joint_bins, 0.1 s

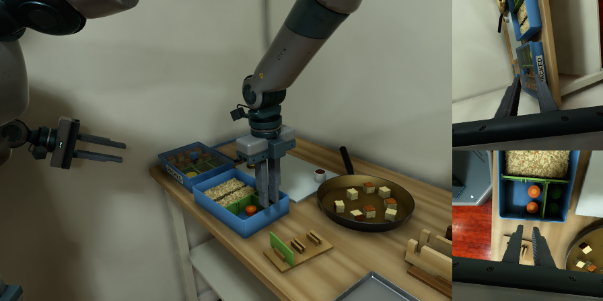R joints 47 104 -102 129 -123 44 1, 204 -551 92, 0 0 -100, 60 -80 0, 20. L joints -7 8 -42 131 21 -59 74, 375 -138 158, 42 -79 -44, -25 37 -90, 30. Torso joints 866. Base. Camera -441 -532 512, 91 10 -41, 7 -99 -9

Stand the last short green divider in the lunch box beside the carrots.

127 135 117 128 119 118 135 40 128 128 128 128 128 128 128 60 128 128 128 128
